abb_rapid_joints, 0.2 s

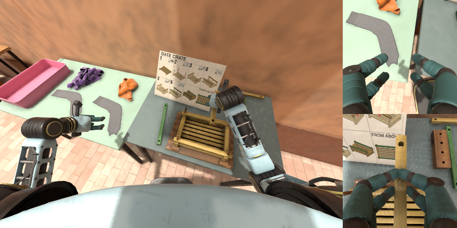R joints 10 20 -18 123 1 -97 128, 501 -228 1001, 56 -16 -82, -27 -96 0, 0, tips 19 -6 128, 19 4 127, -19 17 131, -19 -15 131. L joints -26 27 26 134 41 -79 85, 402 359 986, 57 -8 -82, -15 -99 0, 38, tips 19 27 131, 19 -27 131, -19 -27 131, -19 27 131. Torso joints 801. Base. Head 0 57. Camera 122 0 1488, 54 0 -84, 0 -100 0
T_ROB_R: MoveAbsJ [9.6,19.9,-18.4,122.7,0.9,-96.5,128.0], vmax, fine, tool0;
T_ROB_R: g_MoveTo 0.0;
T_ROB_R: Set_thumb [18.6,-6.5,127.5];
T_ROB_R: Set_index [18.6,4.1,126.8];
T_ROB_R: Set_middle [-18.6,17.0,131.1];
T_ROB_R: Set_ring [-18.6,-14.8,130.7];
T_ROB_L: MoveAbsJ [-26.4,27.2,26.2,134.4,41.5,-78.8,84.6], vmax, fine, tool0;
T_ROB_L: g_MoveTo 37.9;
T_ROB_L: Set_thumb [18.6,27.1,131.3];
T_ROB_L: Set_index [18.6,-27.0,130.8];
T_ROB_L: Set_middle [-18.6,-27.1,130.9];
T_ROB_L: Set_ring [-18.6,27.0,130.9];
Set_torso [801.4];
Set_base [0.0,0.0,0.0];
Set_head [-0.1,57.4];

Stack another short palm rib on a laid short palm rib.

T_ROB_R: MoveAbsJ [7.5,15.8,-28.1,128.1,-7.2,-102.1,133.5], vmax, fine, tool0;
T_ROB_R: Set_thumb [18.6,3.1,123.1];
T_ROB_R: Set_index [18.6,-11.8,117.8];
T_ROB_R: Set_middle [-18.6,-11.9,116.1];
T_ROB_R: Set_ring [-18.6,13.2,115.7];
T_ROB_L: MoveAbsJ [-26.6,27.4,26.2,134.5,41.6,-78.6,84.7], vmax, fine, tool0;
T_ROB_L: g_MoveTo 38.1;
T_ROB_L: Set_thumb [18.6,26.5,130.9];
T_ROB_L: Set_index [18.6,-27.5,131.0];
T_ROB_L: Set_middle [-18.6,-27.6,130.6];
Set_base [0.0,-0.1,0.0];
